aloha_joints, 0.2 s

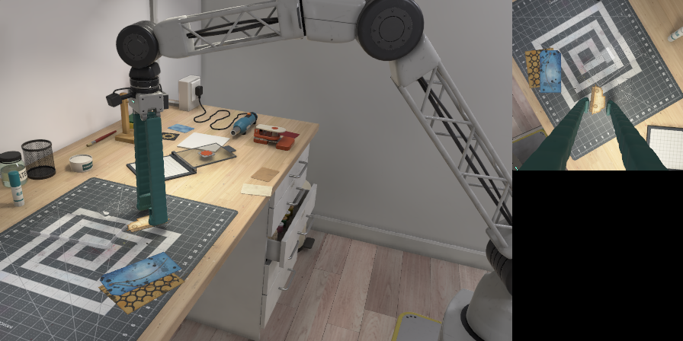R joints -22 35 68 0 77 -37, 946 359 820, 0 0 -100, 86 -51 0, 60. Torso joints 132. Camera 295 1148 1412, 38 -82 -43, -90 -44 5
[-0.383, 0.616, 1.186, 0.003, 1.343, -0.652, 0.32, 0.132]

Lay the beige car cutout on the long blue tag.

[-0.384, 0.617, 1.203, 0.002, 1.323, -0.651, 0.29, 0.132]
